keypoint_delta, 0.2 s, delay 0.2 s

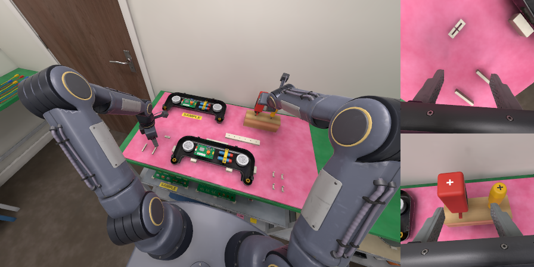R 326 490 558, 20 71 67, 96 0 -28, 69. L -240 652 461, 0 100 0, 37 0 -93, 69. Base. Camera 716, 0 80 61, 100 0 0

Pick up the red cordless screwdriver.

R480491513499499499499500500 L500500500
